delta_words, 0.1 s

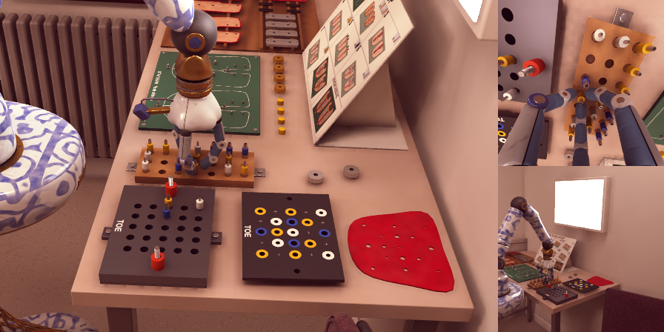R -69 663 931, 0 100 0, 30 0 95, 17, tips 0 -17 146, 14 8 146, -14 8 146. Base. Camera 702, 3 58 81, 100 -4 0

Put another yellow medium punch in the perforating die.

R down 3 tipaway 0 open 1t500500500i500500500m500500500 B500500500
